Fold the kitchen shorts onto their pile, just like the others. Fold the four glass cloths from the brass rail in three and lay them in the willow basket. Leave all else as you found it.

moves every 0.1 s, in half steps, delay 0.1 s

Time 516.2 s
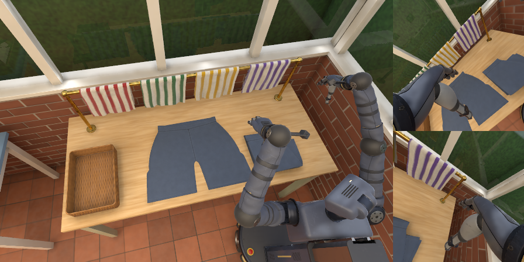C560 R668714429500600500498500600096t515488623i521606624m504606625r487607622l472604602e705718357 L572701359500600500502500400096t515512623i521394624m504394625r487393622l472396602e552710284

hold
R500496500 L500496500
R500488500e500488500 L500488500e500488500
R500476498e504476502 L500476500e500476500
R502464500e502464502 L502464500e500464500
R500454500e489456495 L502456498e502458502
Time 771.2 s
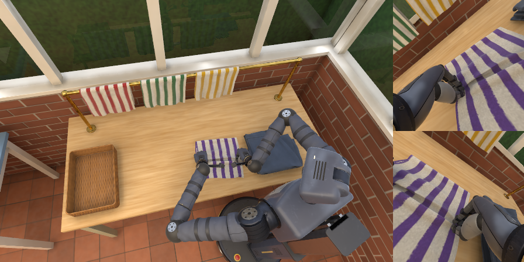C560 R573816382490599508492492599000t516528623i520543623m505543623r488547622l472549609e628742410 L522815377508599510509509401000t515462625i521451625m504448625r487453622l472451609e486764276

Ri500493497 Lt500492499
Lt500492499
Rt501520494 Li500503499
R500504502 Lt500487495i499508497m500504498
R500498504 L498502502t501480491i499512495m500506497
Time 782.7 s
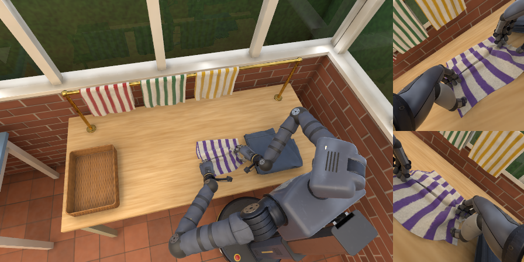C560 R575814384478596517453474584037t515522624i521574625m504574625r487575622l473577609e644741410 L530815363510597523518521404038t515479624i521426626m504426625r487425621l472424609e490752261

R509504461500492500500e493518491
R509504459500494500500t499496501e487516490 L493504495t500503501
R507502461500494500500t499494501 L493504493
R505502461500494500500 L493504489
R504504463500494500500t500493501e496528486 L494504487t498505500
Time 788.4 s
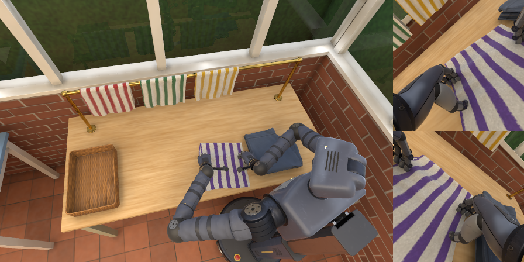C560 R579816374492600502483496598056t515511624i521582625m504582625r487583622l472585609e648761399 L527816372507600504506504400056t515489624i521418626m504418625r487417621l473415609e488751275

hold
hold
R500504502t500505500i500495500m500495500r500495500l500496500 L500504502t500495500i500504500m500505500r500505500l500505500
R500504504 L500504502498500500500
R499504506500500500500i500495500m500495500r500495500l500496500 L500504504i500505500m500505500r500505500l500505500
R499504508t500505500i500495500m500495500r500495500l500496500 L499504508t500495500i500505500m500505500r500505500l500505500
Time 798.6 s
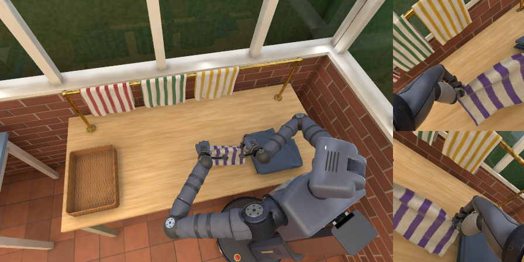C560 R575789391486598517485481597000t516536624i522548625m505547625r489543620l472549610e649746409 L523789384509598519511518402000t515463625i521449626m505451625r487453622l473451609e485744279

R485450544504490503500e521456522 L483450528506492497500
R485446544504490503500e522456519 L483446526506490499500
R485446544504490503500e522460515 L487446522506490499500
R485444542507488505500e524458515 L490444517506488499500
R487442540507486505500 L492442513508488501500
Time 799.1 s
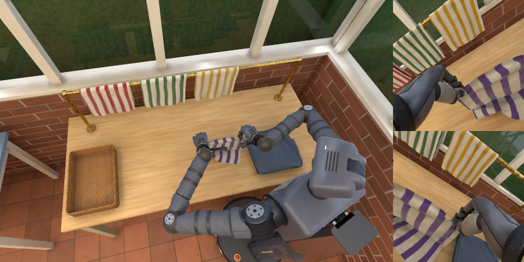C560 R571775402481596519477477594000t516536624i522548625m505547625r489543620l472549610e655735413 L519775391509596525520523405000t515463625i521449626m505451625r487453622l473451609e484742283

R487442540511486507500 L493442509511486505500
R486442538513484507500 L495442509513484505500e497490510
R486442538513484507500 L495442507515482504500e497490512
R486442538513484508500 L495442507515482506500
R484440536513484508500 L497442506515482506500
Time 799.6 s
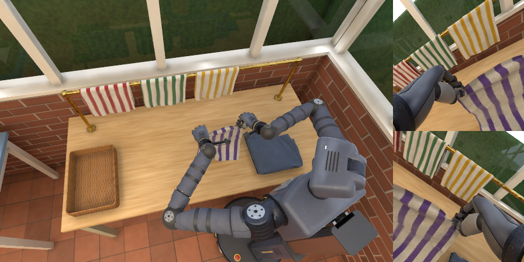C560 R567759413473593525465466587000t516536624i522548625m505547625r489543620l472549610e662726415 L517759394501593537533534412000t515463625i521449626m505451625r487453622l473451609e483740287

R486440534513484508500 L497440506515482506500
R486440532515484508500e529468503 L497440504513484507500
R486440532515484508500 L498440502513484507500
R487444530513484507500 L500444500513484505500
R489452524509486505500 L500452500510486503500
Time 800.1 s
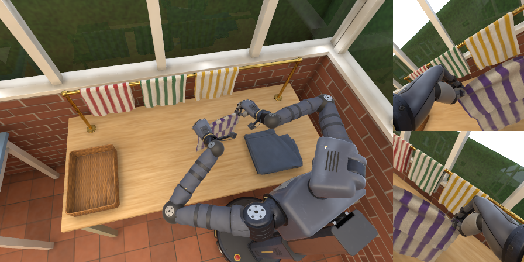C560 R562743422462587532456453576000t516536624i522548625m505547625r489543620l472549610e669718416 L516743396490587548543547423000t515463625i521449626m505451625r487453622l473451609e484739293

R492462517507490505500 L500464500508490503500
R493474513506494503500 L500476500506494503500
R497486506 L500486500502496502500
hold
hold
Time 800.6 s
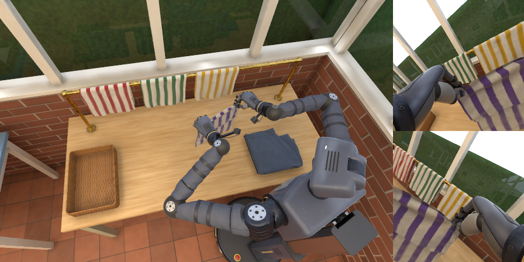C560 R560735426458584534452448571000t516536624i522548625m505547625r489543620l472549610e670716416 L516735396485584552548552429000t515463625i521449626m505451625r487453622l473451609e485738297

hold
hold
hold
hold
hold
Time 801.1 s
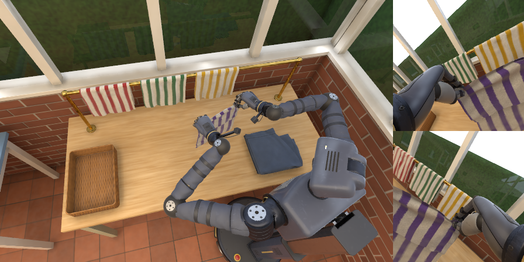C560 R560735426458584534452448571000t516536624i522548625m505547625r489543620l472549610e670716416 L516735396485584552548552429000t515463625i521449626m505451625r487453622l473451609e485738297

hold
hold
hold
hold
hold
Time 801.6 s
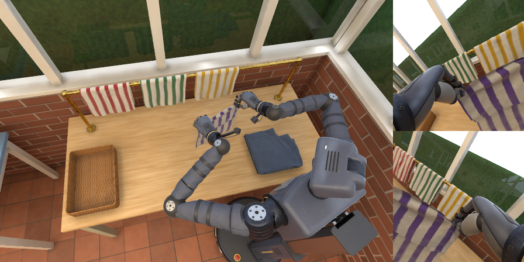C560 R560735426458584534452448571000t516536624i522548625m505547625r489543620l472549610e670716416 L516735396485584552548552429000t515463625i521449626m505451625r487453622l473451609e485738297

hold
hold
hold
hold
hold
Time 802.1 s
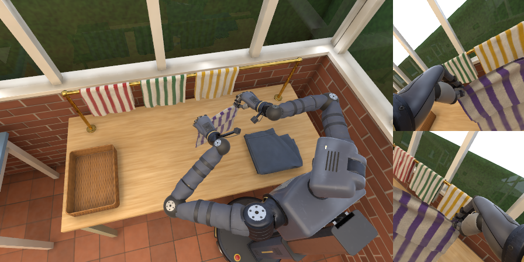C560 R560735426458584534452448571000t516536624i522548625m505547625r489543620l472549610e670716416 L516735396485584552548552429000t515463625i521449626m505451625r487453622l473451609e485738297

hold
hold
hold
hold
hold
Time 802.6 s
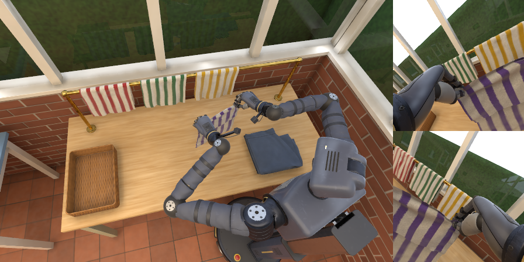C560 R560735426458584534452448571000t516536624i522548625m505547625r489543620l472549610e670716416 L516735396485584552548552429000t515463625i521449626m505451625r487453622l473451609e485738297

hold
hold
hold
hold
hold
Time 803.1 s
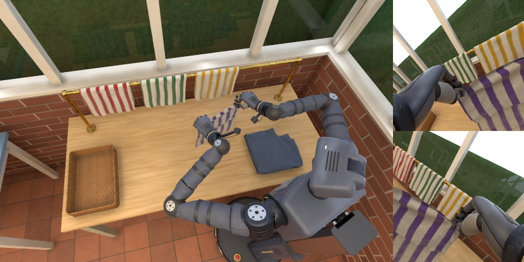C560 R560735426458584534452448571000t516536624i522548625m505547625r489543620l472549610e670716416 L516735396485584552548552429000t515463625i521449626m505451625r487453622l473451609e485738297

hold
hold
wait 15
R507496505 L506496503
R513494510500498502500 L515492508
R524488519 L526488513502500502500
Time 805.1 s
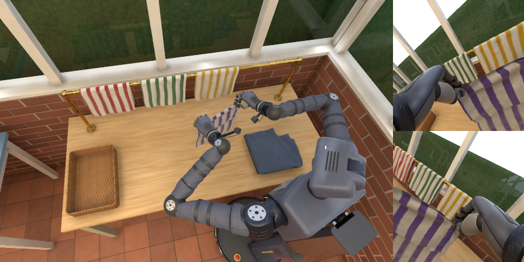C560 R562735428457584534452447570000t516536624i522548625m505547625r489543620l472549610e672716415 L518734397485584552548552429000t515463625i521449626m505451625r487453622l473451609e485738299

R531486526502496502500e543488493 L536484518e509494541
R538480532 L543480523502502502500
R541478535502496502500 L547478525
R543476537502496502500 L550478526502500500500
R543478537500496502500 L550478526502500502500
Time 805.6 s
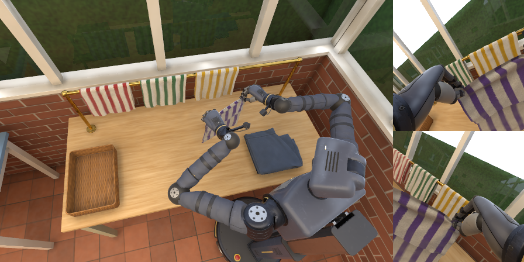C560 R572729436455583534451445568000t516536624i522548625m505547625r489543620l472549610e685714412 L530729404484583554547554430000t515463625i521449626m505451625r487453622l473451609e490737313

R538480534500496502500 L545480523
R534482528 L537482520502502502500
R525486521502498500500 L526486515
R516490514502498500500 L517492508
R507496507 L508496503
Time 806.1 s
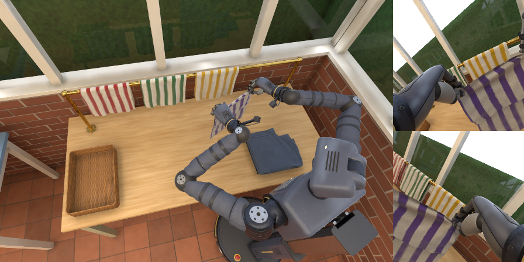C560 R579726442454582533449445566000t516536624i522548625m505547625r489543620l472549610e694712409 L537726408484582555546555430000t515463625i521449626m505451625r487453622l473451609e496735323

L504498502
hold
hold
hold
hold
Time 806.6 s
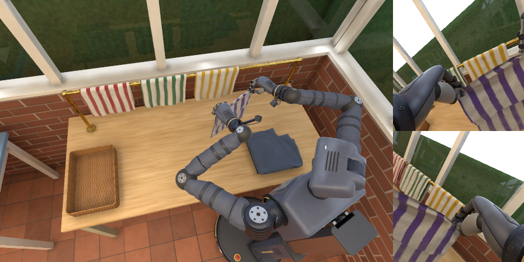C560 R579725443454582533449445566000t516536624i522548625m505547625r489543620l472549610e694712408 L538725408484582555546555430000t515463625i521449626m505451625r487453622l473451609e496735324

hold
hold
B500500501
B500500505
B500500513
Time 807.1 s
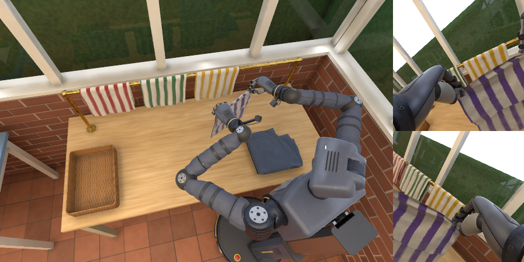C560 R578726442453582533449445566000t516536624i522548625m505547625r489543620l472549610e694712409 L537725407483582554546555431000t515463625i521449626m505451625r487453622l473451609e496735323

B500500523
L496500498 B500500532
L496500497 B500500540
R498498498 B500500547
R498498498 B500500554
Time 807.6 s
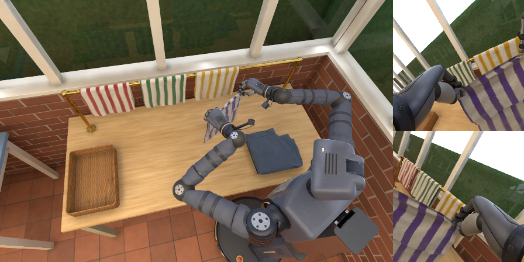C560 R560726436450582527441445559000t515536624i522548625m505547625r489543620l472549610e678712417 L523725396477582552554555437000t515463625i521449626m505451625r487453622l473451609e493735307

B500500560
L498500498 B500500566
R500500498 B500500571
B500500576
R500500498500498500500 Le498494498 B500500579
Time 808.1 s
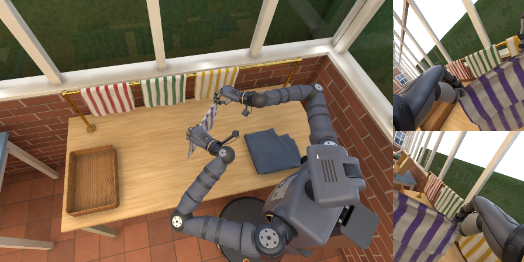C560 R525726417445582513428445543000t515536624i522548625m505547625r489543620l472549610e645712428 L500726369465582545568555452000t515463625i521449626m505451625r487453622l473451609e493735275

B500500581
L500498498500498500500 B500500583
B500500584
B500500584
L502500498 B500500582
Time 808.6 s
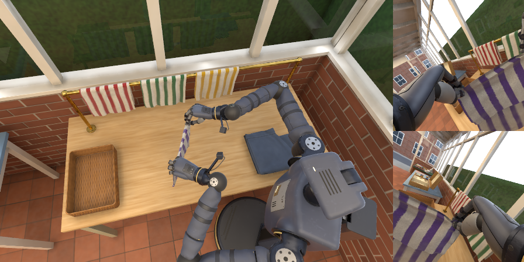C560 R491726382443582495419445518000t515536624i522548625m505547625r489543620l472549610e602712430 L481725329453582531580555476000t515463625i521449626m505451625r487453622l473451609e503734238

B500500580
B500500578
B500500574
B500500569
B500500563
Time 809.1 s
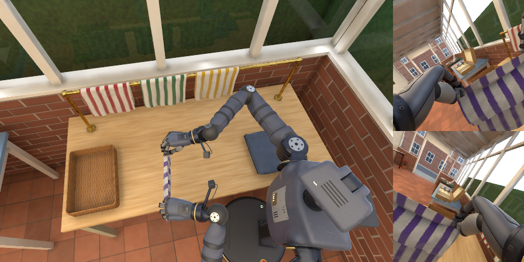C560 R469726339447582478417445493000t515537624i522548625m505548625r489543620l472549610e563712420 L476726286445582516583555501000t515463625i521449626m505451625r487453622l473451609e522735207

B500500557
B500500550
L500498502 B500500543
B500500536
R500500504 L500498504 B500500527
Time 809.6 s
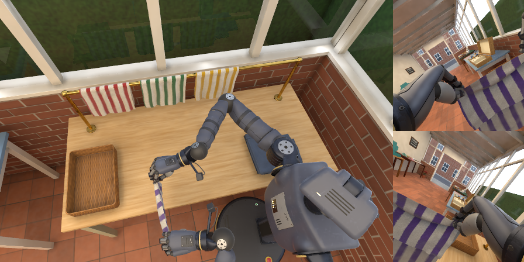C560 R463726314452582470419445479000t515537624i522548625m505548625r489543620l472549610e541712408 L479725262443582506582555515000t515463625i521449626m505451625r487453622l473451609e539735192

B500500518
B500500510
R502498504500502500500 L500500502500502500500 B502500503
L500500502 B509500500
B519500499
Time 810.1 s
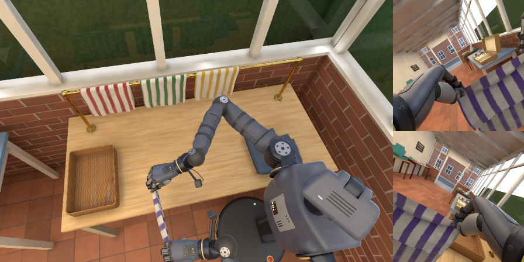C560 R461725310452582469420444478000t515537624i522548625m505548625r489543620l472549610e536712405 L478725259443582505582556517000t515463625i521449626m505451625r487453622l473451609e541735189

B529500499
B539500499
B547500500
B554500500
B560500500
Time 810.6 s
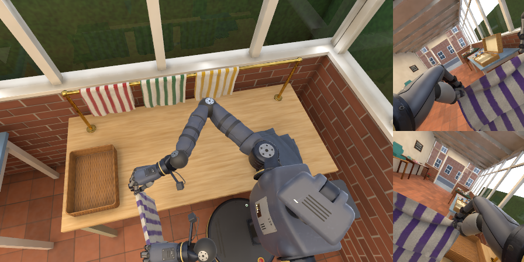C560 R437725307452582469420445478000t515537624i522548625m505548625r489543620l472549610e514712402 L454725256443582505582555516000t515463625i521449626m505451625r487453622l473451609e520735186

B565500500
B568500500
B569500500
B569500500
B568500500
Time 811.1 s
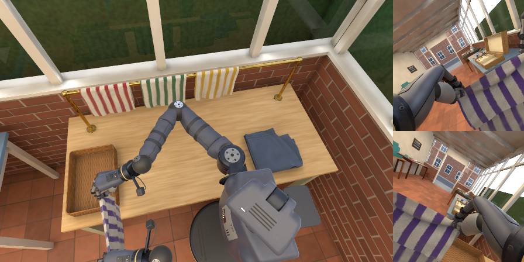C560 R404726302452582469420445478000t515537624i522548625m505548625r489543620l472549610e478712397 L421726251443582506582555517000t515463625i521449626m505451625r487453622l473451609e484735181

B564500500
R500500500 B559500500
B553500500
B546500500
B537500500
